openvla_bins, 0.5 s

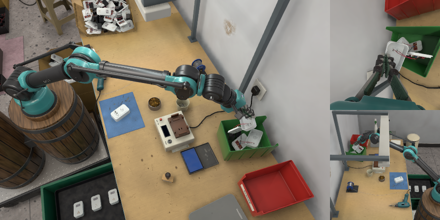R 356 21 923, 73 39 56, -68 43 59, 1. Camera 1028, -1 -53 -85

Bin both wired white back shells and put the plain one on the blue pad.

143 165 173 126 118 131 0
